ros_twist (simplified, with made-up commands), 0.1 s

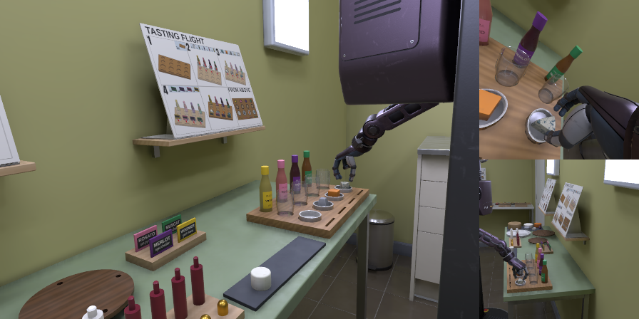R 501 -370 919, 0 1 -100, 100 10 0, 35, tips 13 15 104, 20 63 105, 5 62 105, -9 35 48, -19 34 44. Base. Camera -220 428 1178, 86 -47 -18, -48 -87 -4

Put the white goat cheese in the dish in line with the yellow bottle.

twist: {linear: {x: -0.066, y: 0.123, z: 0.103}, angular: {x: 0.00, y: -0.01, z: 0.38}}
gripper: {position: 0.040}
thumb: {thumb_x: 0.000, thumb_y: 0.000, thumb_z: 0.000}
index: {index_x: 0.000, index_y: 0.000, index_z: 0.000}
middle: {middle_x: 0.000, middle_y: 0.000, middle_z: 0.000}
ring: {ring_x: 0.000, ring_y: -0.007, ring_z: 0.017}
little: {little_x: 0.000, little_y: 0.000, little_z: 0.000}
cmd_vel: {linear: {x: 0.000, y: 0.000}, angular: {z: 0.00}}
